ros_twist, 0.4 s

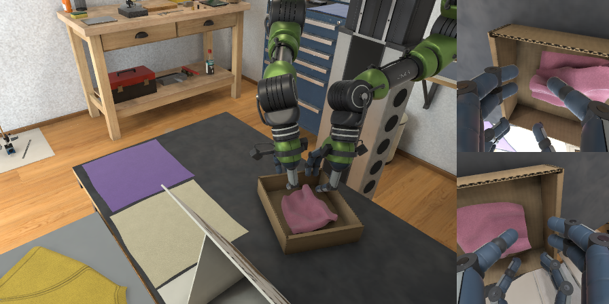R 363 172 88, -26 -18 -95, -31 -91 26, 35, tips 0 -27 146, 12 25 147, -12 25 147. L 286 205 69, 10 -31 -95, 31 91 -27, 34, tips 0 26 146, 12 -25 147, -12 -25 147. Base. Camera 826 645 617, -43 -70 -58, -86 51 1

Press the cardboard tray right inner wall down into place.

right_twist: {linear: {x: -0.001, y: 0.002, z: -0.046}, angular: {x: 0.00, y: 0.00, z: 0.00}}
right_gripper: {position: 0.035}
right_thumb: {thumb_x: 0.000, thumb_y: 0.000, thumb_z: 0.000}
right_index: {index_x: 0.000, index_y: 0.000, index_z: 0.000}
right_middle: {middle_x: 0.000, middle_y: 0.000, middle_z: 0.000}
left_twist: {linear: {x: -0.001, y: 0.001, z: -0.015}, angular: {x: 0.00, y: 0.00, z: 0.00}}
left_gripper: {position: 0.034}
left_thumb: {thumb_x: 0.000, thumb_y: 0.000, thumb_z: 0.000}
left_index: {index_x: 0.000, index_y: 0.000, index_z: 0.000}
left_middle: {middle_x: 0.000, middle_y: 0.000, middle_z: 0.000}
cmd_vel: {linear: {x: 0.000, y: 0.000}, angular: {z: 0.000}}
